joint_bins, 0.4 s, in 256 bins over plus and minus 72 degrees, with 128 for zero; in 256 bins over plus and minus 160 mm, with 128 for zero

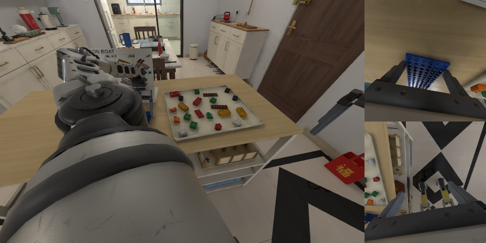R joints 111 9 -88 86 -69 96 -102, 402 27 263, 0 0 -100, 0 -100 0, 110. L joints 89 105 -117 65 113 -94 19, 123 615 20, -22 -45 -87, 90 -45 0, 95. Torso joints 371. Base. Head 62 44. Camera 79 72 447, 34 63 -70, 88 -47 0

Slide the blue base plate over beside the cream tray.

128 128 128 128 128 128 128 255 129 126 128 133 135 132 147 196 128 128 128 128 128 128
